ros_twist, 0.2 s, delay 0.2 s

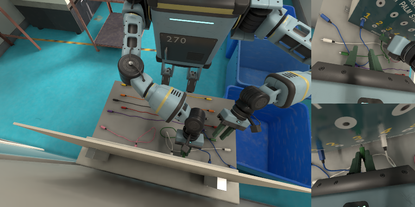R 574 77 73, 47 0 -88, -1 -100 0, 12. L 483 206 138, 56 -31 -77, 0 -93 38, 30. Base. Camera 675 -15 765, -42 -12 -90, -21 98 -3

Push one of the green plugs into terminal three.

right_twist: {linear: {x: 0.039, y: 0.000, z: 0.001}, angular: {x: 0.00, y: 0.00, z: 0.00}}
right_gripper: {position: 0.000}
left_twist: {linear: {x: 0.000, y: 0.000, z: 0.000}, angular: {x: 0.00, y: 0.00, z: 0.00}}
left_gripper: {position: 0.030}
cmd_vel: {linear: {x: 0.000, y: 0.000}, angular: {z: 0.00}}
